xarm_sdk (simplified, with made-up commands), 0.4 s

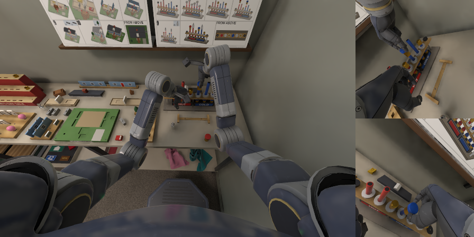R 622 -102 186, 1 0 -100, 100 0 1, 16, tips 15 26 124, 15 68 125, 7 45 63, -10 43 56, -22 42 51. L 514 2 134, 0 0 -100, -82 57 0, 19, tips 14 -23 124, 15 -71 126, 6 -44 74, -10 -40 66, -21 -39 59. Base. Camera 106 2 610, 56 2 -83, 3 -100 0
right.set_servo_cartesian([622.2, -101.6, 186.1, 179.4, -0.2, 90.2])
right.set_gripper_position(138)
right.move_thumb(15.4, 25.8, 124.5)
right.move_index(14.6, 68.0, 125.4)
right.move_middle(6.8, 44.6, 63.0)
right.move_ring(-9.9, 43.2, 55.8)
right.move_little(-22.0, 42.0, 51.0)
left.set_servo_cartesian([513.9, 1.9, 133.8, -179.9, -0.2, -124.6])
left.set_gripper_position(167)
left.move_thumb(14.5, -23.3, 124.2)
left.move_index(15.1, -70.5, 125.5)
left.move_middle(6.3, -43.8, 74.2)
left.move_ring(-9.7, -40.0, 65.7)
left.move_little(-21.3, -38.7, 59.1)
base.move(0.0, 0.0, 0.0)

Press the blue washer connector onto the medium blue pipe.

right.set_servo_cartesian([622.1, -101.8, 184.5, 179.6, -0.1, 90.1])
right.set_gripper_position(215)
right.move_thumb(15.4, 19.1, 124.4)
right.move_index(14.6, 74.6, 125.4)
right.move_middle(6.8, 43.6, 68.0)
right.move_ring(-9.9, 41.2, 59.8)
right.move_little(-21.0, 40.0, 54.0)
left.set_servo_cartesian([513.7, 1.9, 133.6, -179.9, -0.1, -124.6])
left.set_gripper_position(168)
left.move_thumb(14.6, -23.4, 124.3)
left.move_index(15.0, -70.1, 125.5)
left.move_middle(6.1, -44.1, 73.8)
left.move_ring(-9.8, -39.9, 65.7)
left.move_little(-20.8, -38.8, 58.9)
base.move(0.0, 0.2, 0.0)
